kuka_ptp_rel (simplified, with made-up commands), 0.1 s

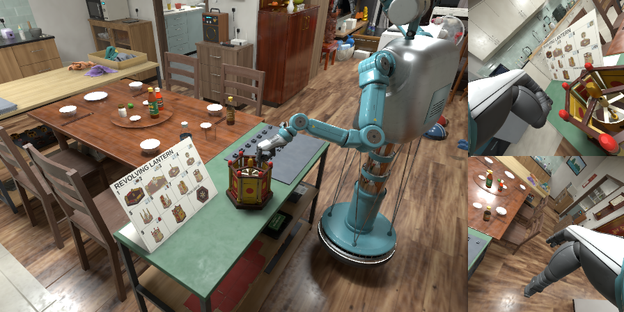R joints 121 21 -60 83 77 -115 57, 460 -109 691, 0 0 -100, 100 0 0, 96, tips 15 -12 123, 21 106 124, 4 106 125. L joints -32 29 63 105 14 -64 41, 147 749 238, 5 26 -97, -20 -94 -26, 0, tips 22 -45 81, 17 -51 126, 6 -44 75. Torso joints 403. Base. Camera -550 1433 927, 65 -51 -55, -62 -79 0

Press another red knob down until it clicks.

L: PTP_REL {A1 0.18, A2 -0.50, A3 -0.42, A4 -0.34, A5 -0.47, A6 0.74, A7 0.06}
